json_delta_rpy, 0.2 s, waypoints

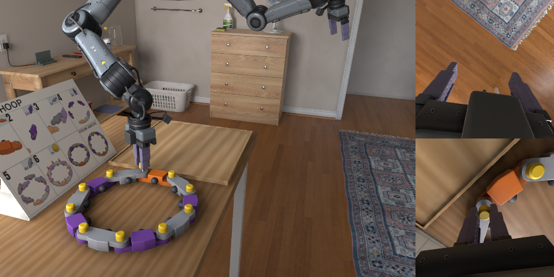R 189 -548 58, 0 0 -100, 92 -40 0, 21. L 639 354 386, 21 28 -94, 57 -81 -11, 94. Base. Camera 762 -1337 561, -37 84 -40, 91 41 2

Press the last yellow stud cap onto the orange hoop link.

{"right": {"position": {"x": -0.3, "y": -0.1, "z": -10.3}, "grip": 0.00}, "left": {"position": {"x": 0.4, "y": -0.2, "z": 0.4}, "rotation": {"roll": -0.4, "pitch": 0.3, "yaw": -0.5}}, "base": {"forward": -0.2, "left": 0.1, "turn_left": 0.0}}
